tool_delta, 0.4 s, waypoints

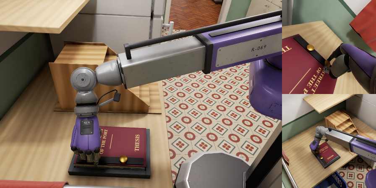R -110 519 350, 0 100 0, 12 0 -99, 1, tips 15 31 121, 16 62 122, 7 32 70, -8 28 65, -17 31 57. Base. Camera 576, 3 62 79, 100 -4 0

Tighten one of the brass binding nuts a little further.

R500501499500500512499t505535481i506470487m500500500r500500499l501500501 B500500500
